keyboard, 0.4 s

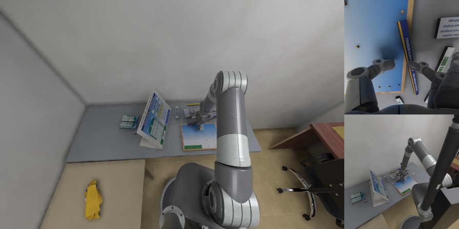R 237 950 543, 0 100 9, -6 -9 99, 30, tips 0 -28 158, 30 125 157, 0 25 161, -30 125 157. Base. Camera 988, 0 83 56, 100 0 0

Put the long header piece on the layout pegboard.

> d13 r17 w11 q5
